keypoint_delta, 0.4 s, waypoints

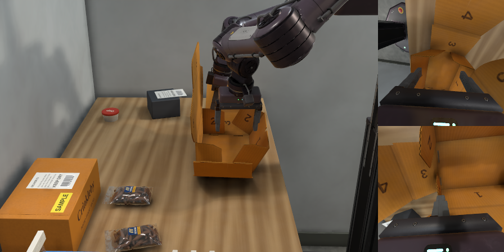R 76 607 1465, -21 98 2, -10 0 -100, 0. L 127 561 1201, -3 98 20, -100 -3 -5, 97. Base. Camera 1501, -1 42 91, 100 2 0

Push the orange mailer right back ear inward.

R500501500500501500500501500 L499540485508498525506501481 B500500500
